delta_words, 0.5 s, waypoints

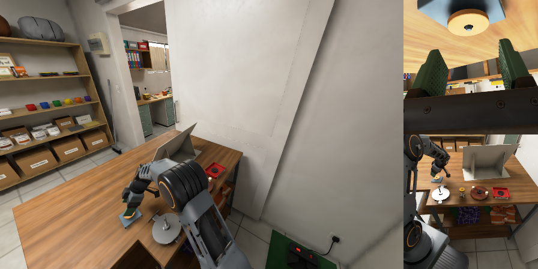R -339 587 397, -49 83 -27, 49 0 -87, 64. Base. Camera 1511, 0 46 89, 100 -1 0

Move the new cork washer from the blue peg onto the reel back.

R left 8 down 8 near 2 tipaway 0 B500500500
